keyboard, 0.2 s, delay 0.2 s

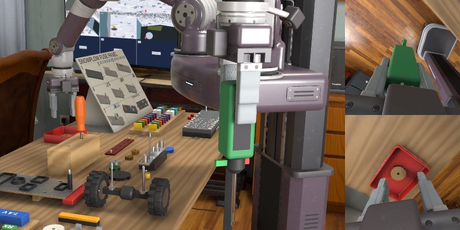R -358 361 1601, -1 100 1, -87 -1 -49, 53. L 96 146 683, 0 100 0, -26 0 97, 46. Base. Camera 461, 0 22 98, 100 -2 0

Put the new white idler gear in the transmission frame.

R> a4 s48 L> x10
